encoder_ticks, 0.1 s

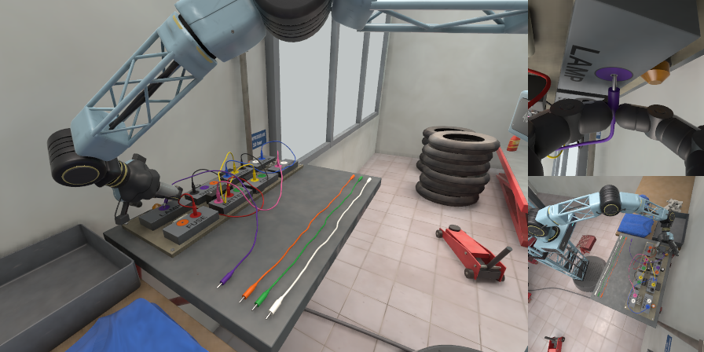R joints -13 78 12 49 -62 77 36, 941 63 62, 10 -74 -67, 99 14 -1, 2, tips 0 -15 158, 30 94 177, 0 10 160, -30 94 176. Torso joints 634. Base. Camera 416 526 378, 39 -84 -39, -91 -40 -5
1904,2940,2184,2601,1344,2921,2462,2,0,-15,158,30,94,177,0,10,160,-30,94,176,634,0,0,2048

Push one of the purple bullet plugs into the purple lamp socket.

1904,2940,2184,2603,1344,2918,2466,0,0,-4,151,30,94,176,0,-9,148,-30,94,176,634,0,0,2048
